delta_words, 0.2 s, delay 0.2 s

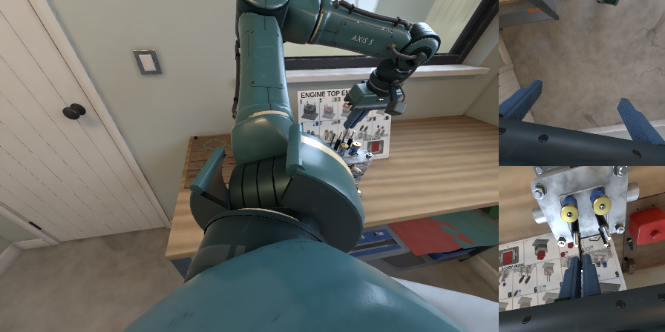R 305 225 468, -5 94 35, -99 0 -16, 5. L -459 230 -36, 0 100 0, -22 0 -98, 110. Base. Head -77 40. Camera 454, 0 64 77, 100 0 0

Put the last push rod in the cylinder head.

R left 1 down 33 close 5 B500500500 E501500
